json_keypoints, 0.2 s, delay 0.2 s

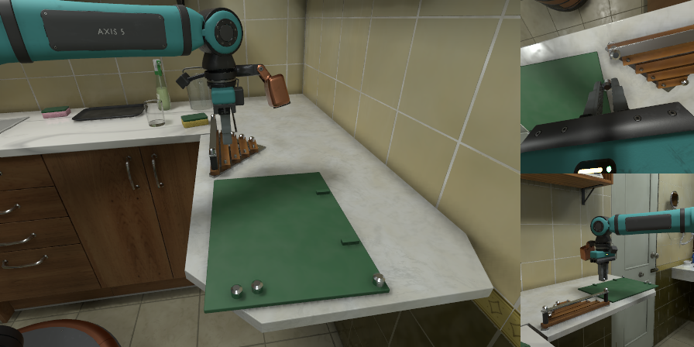R 675 -1 1022, 0 -1 -100, 39 92 -1, 16. Camera 424 -580 1270, 44 75 -49, 85 -52 -3
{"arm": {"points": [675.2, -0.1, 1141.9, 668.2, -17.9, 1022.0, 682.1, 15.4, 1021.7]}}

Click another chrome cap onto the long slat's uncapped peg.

{"arm": {"points": [686.4, 51.3, 1100.7, 682.7, 42.2, 980.6, 690.8, 60.6, 980.7]}}
